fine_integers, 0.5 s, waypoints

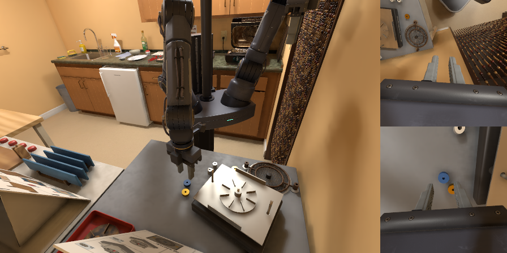R 471 -235 69, 1 0 -100, 79 61 0, 38. L 362 159 442, 0 0 -100, -61 79 0, 20. Base. Camera 884 -286 539, -82 15 -56, 22 97 -6
47103,-23529,6919,13888,28118,40,3813,36217,15929,44227,-10133,29675,40,1955,0,0,0

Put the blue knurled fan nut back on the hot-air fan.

47105,-23478,1444,13890,28111,42,3813,36221,15930,44222,-10133,29673,55,1955,4,-4,3
